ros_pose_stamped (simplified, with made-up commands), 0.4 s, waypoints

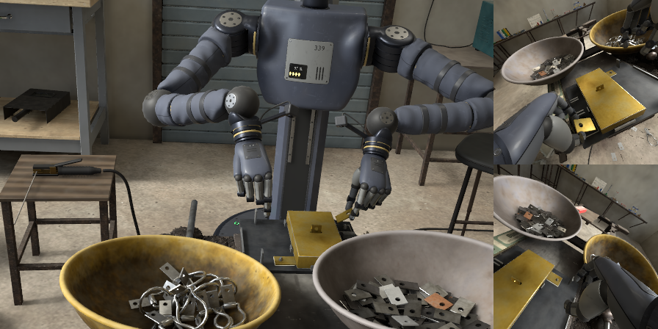R 620 -49 731, 1 17 -98, 97 24 5, 24, tips 15 19 124, 15 74 125, 6 43 74, -10 40 66, -21 39 59. L 487 142 673, 7 -29 -95, -98 -20 -1, 13, tips 15 -27 124, 15 -65 126, 7 -45 63, -10 -43 56, -22 -42 51. Base. Camera 1660 26 1296, -90 -10 -42, -14 99 6
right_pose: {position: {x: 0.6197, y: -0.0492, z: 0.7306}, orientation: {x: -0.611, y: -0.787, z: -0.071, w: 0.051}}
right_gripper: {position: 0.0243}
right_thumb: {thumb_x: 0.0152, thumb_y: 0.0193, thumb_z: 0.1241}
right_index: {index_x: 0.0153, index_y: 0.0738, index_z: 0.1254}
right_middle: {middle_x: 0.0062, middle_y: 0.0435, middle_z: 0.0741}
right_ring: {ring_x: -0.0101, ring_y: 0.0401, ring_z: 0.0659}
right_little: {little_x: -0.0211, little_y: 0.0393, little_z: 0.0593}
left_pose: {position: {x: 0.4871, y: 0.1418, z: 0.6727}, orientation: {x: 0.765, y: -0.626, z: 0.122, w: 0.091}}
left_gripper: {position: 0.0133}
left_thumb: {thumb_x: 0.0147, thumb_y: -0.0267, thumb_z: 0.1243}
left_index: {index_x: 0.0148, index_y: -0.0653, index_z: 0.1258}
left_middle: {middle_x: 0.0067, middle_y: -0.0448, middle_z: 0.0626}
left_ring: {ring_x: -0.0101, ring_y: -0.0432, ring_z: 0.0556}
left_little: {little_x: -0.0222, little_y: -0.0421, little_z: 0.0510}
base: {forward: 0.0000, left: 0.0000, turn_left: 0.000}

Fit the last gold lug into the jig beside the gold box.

right_pose: {position: {x: 0.6197, y: -0.0492, z: 0.7307}, orientation: {x: -0.611, y: -0.786, z: -0.070, w: 0.051}}
right_gripper: {position: 0.0249}
right_thumb: {thumb_x: 0.0151, thumb_y: 0.0193, thumb_z: 0.1240}
right_index: {index_x: 0.0153, index_y: 0.0736, index_z: 0.1254}
right_middle: {middle_x: 0.0061, middle_y: 0.0437, middle_z: 0.0737}
right_ring: {ring_x: -0.0102, ring_y: 0.0400, ring_z: 0.0659}
right_little: {little_x: -0.0216, little_y: 0.0393, little_z: 0.0597}
left_pose: {position: {x: 0.4869, y: 0.1416, z: 0.6680}, orientation: {x: 0.765, y: -0.626, z: 0.122, w: 0.092}}
left_gripper: {position: 0.0000}
left_thumb: {thumb_x: 0.0159, thumb_y: -0.0422, thumb_z: 0.1203}
left_index: {index_x: 0.0169, index_y: -0.0501, index_z: 0.1215}
left_middle: {middle_x: 0.0067, middle_y: -0.0448, middle_z: 0.0625}
left_ring: {ring_x: -0.0102, ring_y: -0.0435, ring_z: 0.0553}
left_little: {little_x: -0.0214, little_y: -0.0413, little_z: 0.0511}
base: {forward: -0.0001, left: 0.0000, turn_left: 0.000}
